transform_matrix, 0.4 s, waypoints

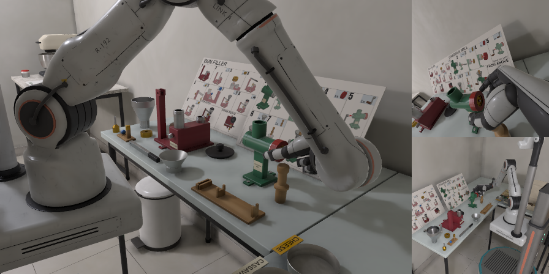R 569 -102 114, -13 90 -43, 99 14 1, 46, tips 21 20 176, 21 113 178, 9 62 105, -14 57 93, -30 55 85. Base. Camera 14 -672 435, 47 81 -35, 87 -50 0
matrix: -0.066 0.990 -0.126 0.569 0.421 0.142 0.896 -0.102 0.905 0.006 -0.426 0.114; gripper: 0.046; thumb: 0.021 0.020 0.176; index: 0.021 0.113 0.178; middle: 0.009 0.062 0.105; ring: -0.014 0.057 0.093; little: -0.030 0.055 0.085
base: 0.000 0.000 0.000

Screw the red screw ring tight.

matrix: -0.055 0.991 -0.122 0.567 0.426 0.134 0.895 -0.101 0.903 -0.003 -0.429 0.114; gripper: 0.035; thumb: 0.022 0.028 0.176; index: 0.021 0.105 0.178; ring: -0.014 0.057 0.094; little: -0.031 0.055 0.084
